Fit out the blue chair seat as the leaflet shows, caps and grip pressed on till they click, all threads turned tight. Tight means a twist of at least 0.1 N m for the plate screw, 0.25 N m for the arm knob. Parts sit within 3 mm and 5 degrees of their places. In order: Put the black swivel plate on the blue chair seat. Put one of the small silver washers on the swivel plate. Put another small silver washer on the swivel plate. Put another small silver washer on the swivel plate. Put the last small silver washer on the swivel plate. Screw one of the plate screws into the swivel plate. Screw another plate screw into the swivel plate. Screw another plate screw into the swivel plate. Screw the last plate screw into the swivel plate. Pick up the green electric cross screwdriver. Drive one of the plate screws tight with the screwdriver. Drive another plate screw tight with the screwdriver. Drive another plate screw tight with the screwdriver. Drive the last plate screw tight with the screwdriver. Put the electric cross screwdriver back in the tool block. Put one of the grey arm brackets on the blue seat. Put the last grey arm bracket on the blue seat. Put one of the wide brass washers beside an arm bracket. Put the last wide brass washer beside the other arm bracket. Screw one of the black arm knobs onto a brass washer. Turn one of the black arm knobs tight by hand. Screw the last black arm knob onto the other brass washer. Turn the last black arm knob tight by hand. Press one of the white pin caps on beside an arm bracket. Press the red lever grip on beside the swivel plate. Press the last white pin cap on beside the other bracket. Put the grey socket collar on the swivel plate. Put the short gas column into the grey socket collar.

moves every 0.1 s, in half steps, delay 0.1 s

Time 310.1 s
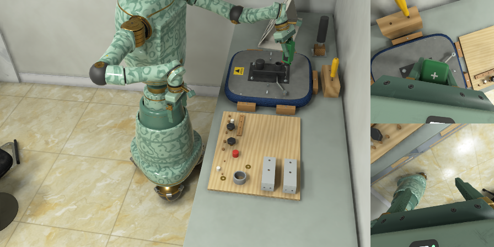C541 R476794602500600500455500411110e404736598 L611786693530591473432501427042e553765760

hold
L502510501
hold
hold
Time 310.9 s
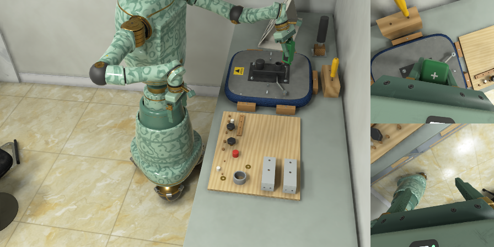C541 R476794602500600500455500411110e404736598 L611786693530591472432501427042e553765761

hold
hold
hold
hold
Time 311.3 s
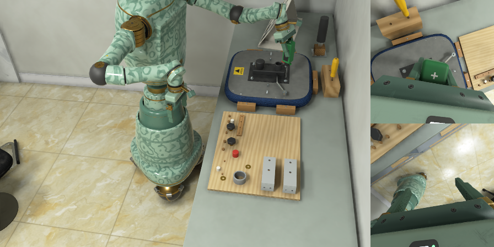C541 R476794602500600500455500411110e404736598 L612786693530591473432501427042e553765760

hold
L499512502502502501500
hold
hold
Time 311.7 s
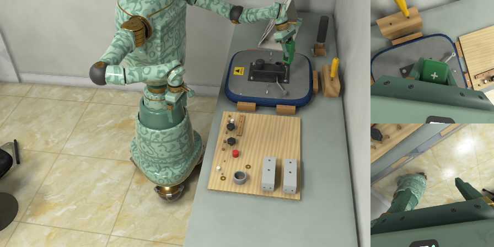C541 R476794602500600500455500411110e404736598 L611786693530591473431501427042e553765761

hold
hold
hold
hold
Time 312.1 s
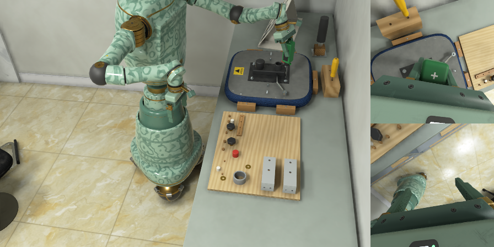C541 R476794602500600500455500411110e404736598 L611786693530591473431501427042e553765761

hold
hold
hold
hold
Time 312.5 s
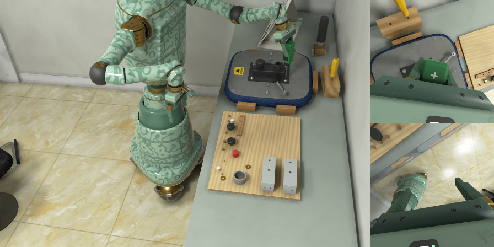C541 R476794602500600500455500411110e404736598 L611786693530591473431501427042e553765761

hold
hold
hold
hold
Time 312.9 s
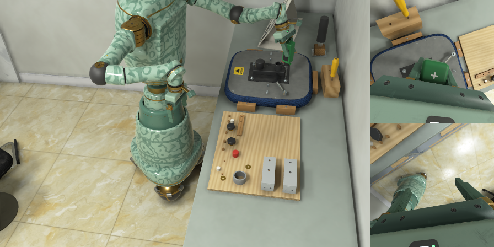C541 R476794602500600500455500411110e404736598 L611786693530591473431501427042e553765761

hold
L502512501502502501500
hold
hold
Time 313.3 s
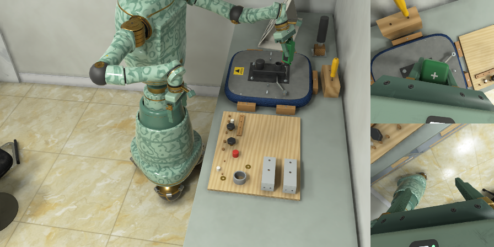C541 R476794602500600500455500411110e404736598 L611786693530591473431501428042e553765761

L499512502
hold
hold
hold
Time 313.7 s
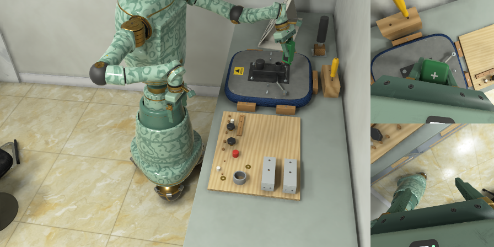C541 R476794602500600500455500411110e404736598 L611786693530591473431501428042e553765761

L501508503
L501502503
L500494500
L500486500
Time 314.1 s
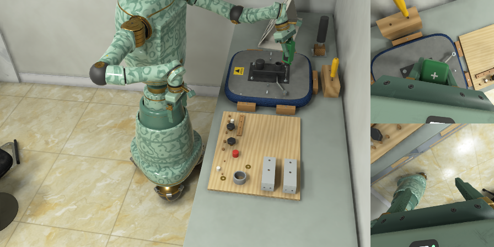C541 R476794602500600500455500411110e404736598 L612786693530591473431501428042e554765761

L497478501
L497478501
hold
L500492500
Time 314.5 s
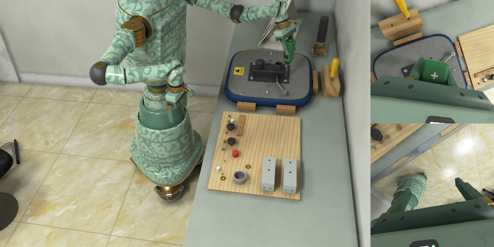C541 R476794602500600500455500411110e404736598 L612783693530592473431501428042e554763760

hold
hold
L497506501498500499500
L498512499497500501500
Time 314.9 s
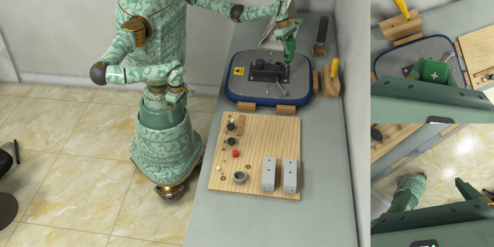C541 R476794602500600500455500411110e404736598 L612783693530592473431501428042e554762760

L500514500
L499510502
L497506501
hold
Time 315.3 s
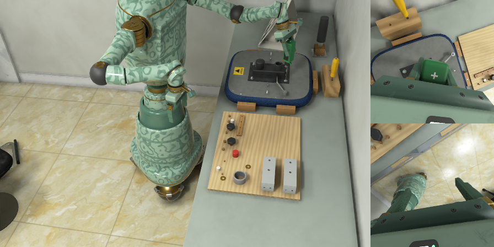C541 R476794602500600500455500411110e404736598 L612786693529591472431500428042e554764760

hold
hold
L499500502
L499504502
L499510502
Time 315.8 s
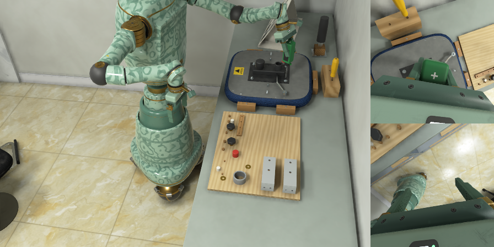C541 R476794602500600500455500411110e404736598 L612787693529591472431500428042e554764760

L499512502
hold
L499512502
hold
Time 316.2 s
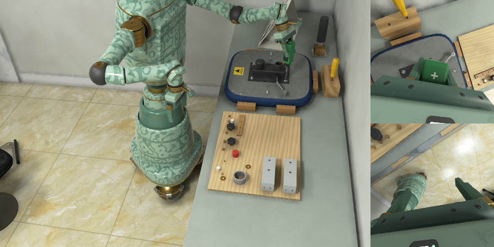C541 R476794602500600500455500411110e404736598 L612787693530591471431500428042e553765761

hold
hold
L499512502502502501500
hold
hold
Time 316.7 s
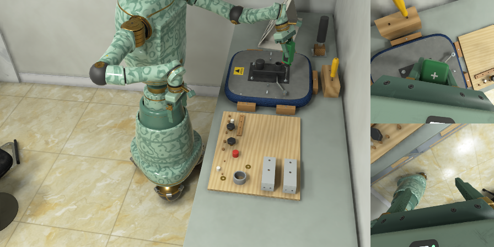C541 R476794602500600500455500411110e404736598 L611787693530591471431500428042e553765761

hold
hold
L499510502
hold
L499512502
